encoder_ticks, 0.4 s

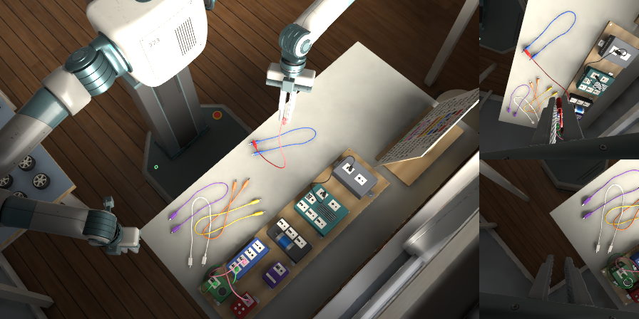R joints 112 85 -122 123 -94 80 -97, 423 -482 209, 0 1 -100, 70 71 1, 22. L joints 106 48 -103 138 83 -61 35, 473 114 310, 21 -34 -92, 85 53 -1, 11. Torso joints 801. Base. Camera 937 -375 1589, -33 21 -92, 68 73 -7
3328,3012,657,3451,982,2960,945,22,3256,2590,873,3613,2995,1353,2444,11,801,0,0,2048

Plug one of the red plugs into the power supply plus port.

3326,3011,655,3450,980,2957,945,22,3096,2664,821,3540,2700,1442,2578,0,802,0,0,2048
